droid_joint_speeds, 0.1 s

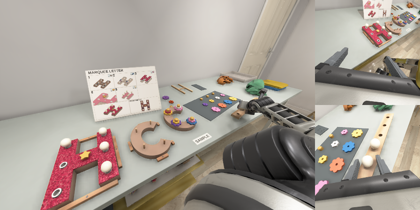R joints 116 131 -110 78 -135 36 36, 123 -853 38, 29 -78 -56, -94 -35 0, 48. L joints 5 58 40 117 -67 97 -30, 348 326 221, 41 -72 -56, -87 -50 0, 110. Torso joints 288. Base. Head -44 32. Camera 104 -62 404, 61 -59 -52, -70 -72 0

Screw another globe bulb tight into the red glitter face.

[0.00, 0.02, 0.00, 0.02, -0.01, 0.00, 0.00, 0.74, 0.00, 0.00, 0.00, 0.00, 0.00, 0.00, 0.00, 0.00, 0.000, 0.000, 0.000, 0.00, 0.00, 0.00]
